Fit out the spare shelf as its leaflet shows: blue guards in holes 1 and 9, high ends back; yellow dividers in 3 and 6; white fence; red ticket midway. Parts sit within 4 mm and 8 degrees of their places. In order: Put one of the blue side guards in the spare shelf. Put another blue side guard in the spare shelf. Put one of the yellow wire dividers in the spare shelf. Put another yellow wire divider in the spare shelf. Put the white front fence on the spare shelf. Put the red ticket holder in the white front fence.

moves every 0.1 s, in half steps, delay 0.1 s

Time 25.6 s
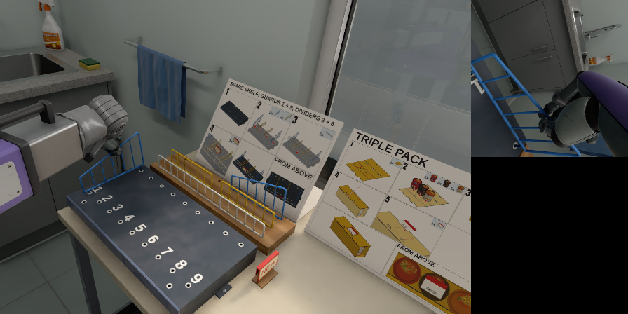C532 R430619447528585545417498556000t515543622i524554621m506553623r491530573l482531566e430575388

R507514501
R506508499
R503504498
hold
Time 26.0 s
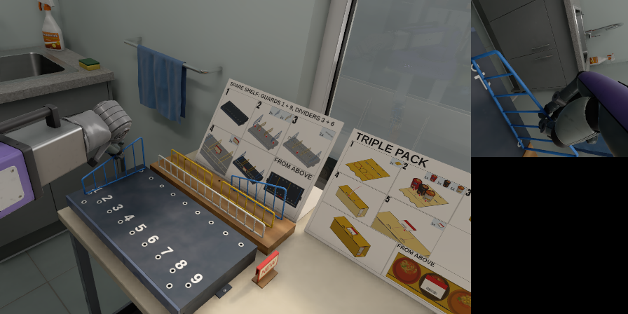C532 R431622447528585545417498556000t515543622i524554621m506553623r491530573l482531566e431577389

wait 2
Rt500501500m500499500r500500499
Rt499500500m500499500r500500499l500500499
Rt500499500i500501500m500501500r499500500l499500500
Rr500500501l500500501
Rt500499500i500502501m500502500r500500501l501500501
Rt500495500i500504501m500505500r500501502l501501502
Rt500493500i500506501m500507500r500501502l500501502
Rr500501503l500501502
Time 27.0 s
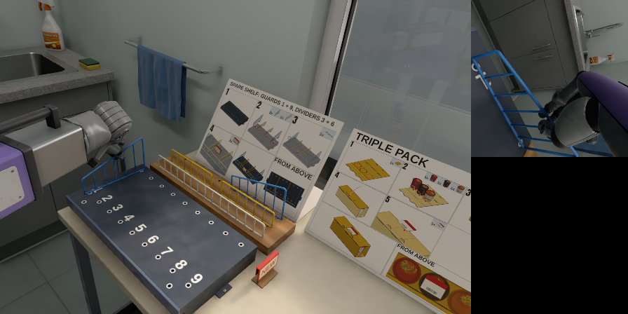C532 R431622447528585545417498556005t515538622i524559622m506558623r491531576l482532567e431577389

Rt500496500l500501502
Rl500500503
R501494497t500497500i500502500m500503500
R501484497t500495500i500504500m500505500
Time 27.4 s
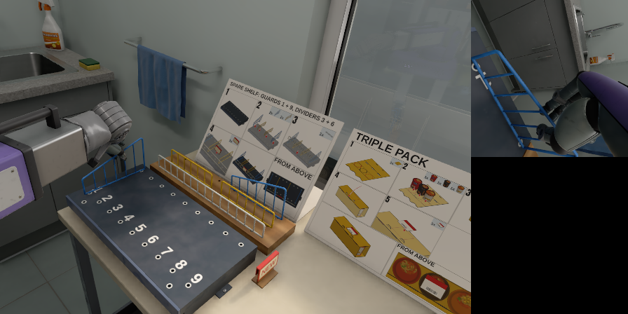C532 R431622447528585545417498556011t515534622i524561623m506561623r491531578l482532569e431577389

R501470497t500496500m500504500
R502454499
R508434498500506500500
R519416496500514500500
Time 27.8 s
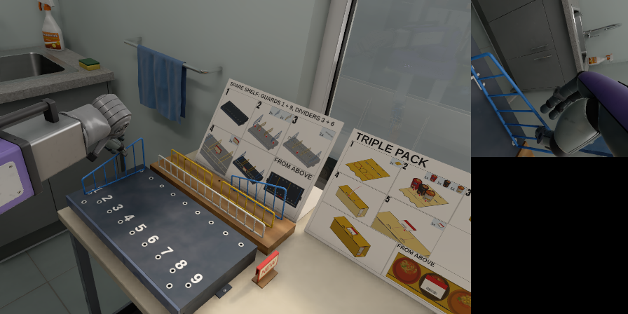C532 R431615447529585545417498556019t515530622i524565623m506565623r491531578l482532570e431570389

R533416493501526497500t500502500i500499500m500498500
R548432491501534497500t500504499i500501500m500498499r500500499l501500500
R560456489500540496500r500499497l501500498
R569478488500540496500t500500501i500499500m500499500r500501500l500500501
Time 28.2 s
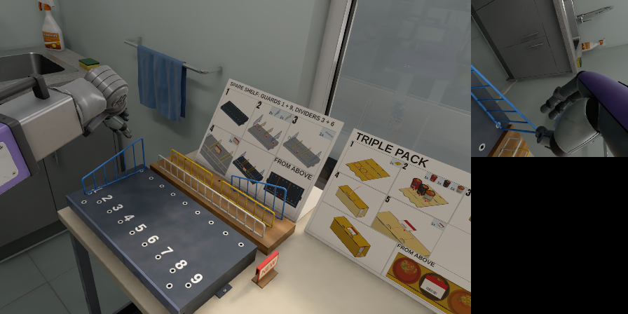C532 R441600445539585536432499574016t515533621i524565623m506563622r491531577l482532569e432558386

R572494489501540495500t500501500i499500500r500500499l500500501
R574504488501542495500r500500498l501500500
R574510488499542494500t500499500i500501500r500500501l501501501
R574512488499540494500t500499500i501500500r500500501
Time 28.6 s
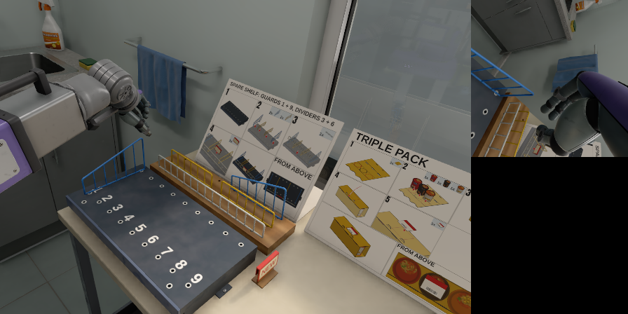C532 R454600443549584526452501588015t515534621i523565623m506563623r491531577l482532569e434559386

R574514488500542496500t500502500m500499500r500499499l501500500
R572514489501542495500r500499496l501499498
R572514489501542495500l501499497
R574512488499540494500t500497501i499496500m500501500r500500501l500501502
